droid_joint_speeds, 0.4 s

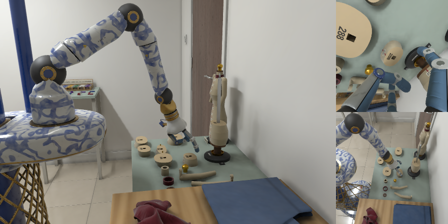R joints -14 52 2 111 48 -7 -39, 551 123 74, 36 4 -93, 93 9 36, 95, tips 0 28 100, 60 35 147, -60 34 147. Torso joints 591. Base. Camera 331 -967 533, 13 96 -26, 99 -14 -2

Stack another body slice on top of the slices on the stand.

[0.08, 0.08, 0.09, -0.03, 0.03, -0.08, -0.08, 0.33, 0.000, -0.003, -0.004, 0.000, 0.000, 0.000, 0.000, 0.000, 0.000, -0.002, 0.000, 0.000, 0.000]
